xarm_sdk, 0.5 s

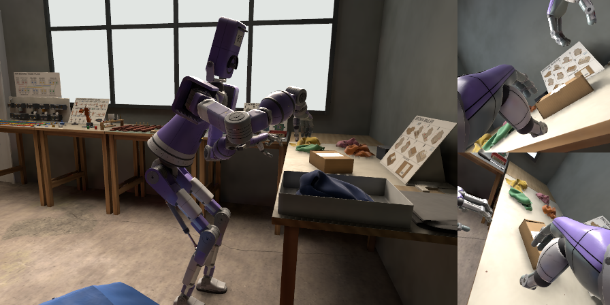R 523 -89 977, 4 13 -99, 38 91 13, 60, tips 15 10 124, 21 84 125, 4 84 125, -12 85 122. L 406 49 885, 75 24 -61, -59 -18 -79, 60, tips 15 -9 124, 24 -84 125, 6 -85 126, -10 -40 66. Base. Camera 498 -1459 1165, -21 96 -20, 98 22 2
right.set_servo_cartesian([522.7, -89.4, 977.0, 172.3, -0.9, 157.4])
right.set_gripper_position(530)
right.move_thumb(15.3, 9.5, 124.1)
right.move_index(20.9, 84.3, 125.4)
right.move_middle(3.9, 84.5, 125.2)
right.move_ring(-12.2, 84.8, 121.8)
left.set_servo_cartesian([406.4, 49.4, 884.6, -127.8, 0.3, -72.6])
left.set_gripper_position(533)
left.move_thumb(15.1, -9.2, 124.4)
left.move_index(23.7, -84.1, 125.0)
left.move_middle(6.5, -84.8, 125.5)
left.move_ring(-9.8, -40.2, 66.0)
base.move(0.0, 0.0, 0.0)

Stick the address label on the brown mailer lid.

right.set_servo_cartesian([521.1, -89.3, 977.9, 172.3, -0.8, 157.4])
right.set_gripper_position(529)
right.move_thumb(15.3, 9.6, 124.1)
right.move_index(21.0, 84.1, 125.4)
right.move_middle(4.0, 84.0, 124.7)
right.move_ring(-12.2, 85.0, 121.8)
left.set_servo_cartesian([405.0, 49.3, 885.1, -127.7, 0.3, -72.6])
left.set_gripper_position(530)
left.move_thumb(15.2, -9.6, 124.4)
left.move_index(23.7, -84.3, 125.0)
left.move_middle(6.4, -85.0, 125.5)
left.move_ring(-9.8, -40.2, 65.8)
base.move(0.1, 0.0, 0.0)
